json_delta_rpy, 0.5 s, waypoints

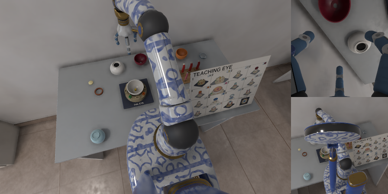R 666 74 155, -1 0 -100, -46 89 0, 110, tips 0 -63 147, 55 32 147, -54 32 147. Base. Head -15 64. Camera 0 135 762, 43 -11 -90, -26 -97 0

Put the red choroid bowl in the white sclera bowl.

{"arm": {"position": {"x": -11.4, "y": -34.7, "z": -24.7}, "rotation": {"roll": 0.0, "pitch": 0.0, "yaw": -5.3}, "grip": 0.65, "thumb": {"thumb_x": 0.0, "thumb_y": 7.8, "thumb_z": 0.0}, "index": {"index_x": -6.2, "index_y": -3.7, "index_z": 0.0}, "middle": {"middle_x": 6.2, "middle_y": -3.7, "middle_z": 0.0}}}
